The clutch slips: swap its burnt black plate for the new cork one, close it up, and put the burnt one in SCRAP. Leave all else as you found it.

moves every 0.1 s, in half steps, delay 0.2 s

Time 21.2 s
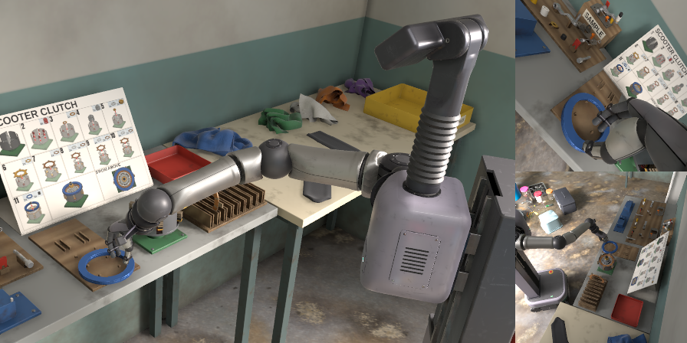C528 R440708535500600500425500566024t513521605i520558605m505558605r492534555e522651559

hold
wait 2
Rt500497501i500505501m500497498
Rt500487502i498515502m499486488
Rt500477500i496525500m499480474
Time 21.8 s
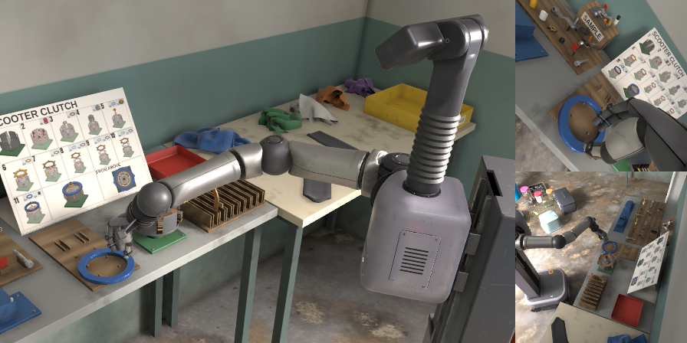C528 R440706535500600500425500566024t513521605i520558605m505558605r492534555e522650560

Rt500473498i495526498m500482466
Rt500479497i494518497m501493473
Rm501500483
Rm501500492
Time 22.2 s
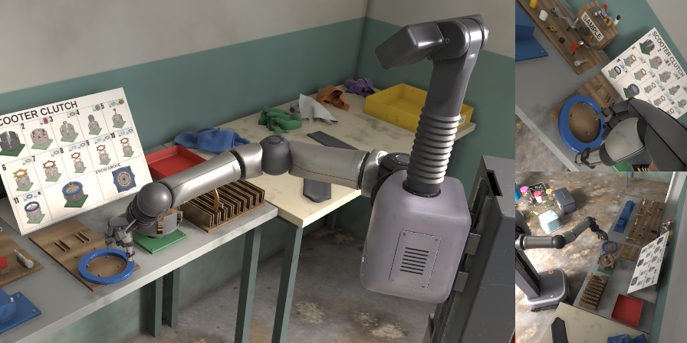C528 R440706535500600500425500566045t513501606i517581606m504538581r492534555e522650560

Rm500499495
R504496501t500503501i500496501
R513488506500510500500t500511501i500488501m500500499
R527476515498522499500i500488501
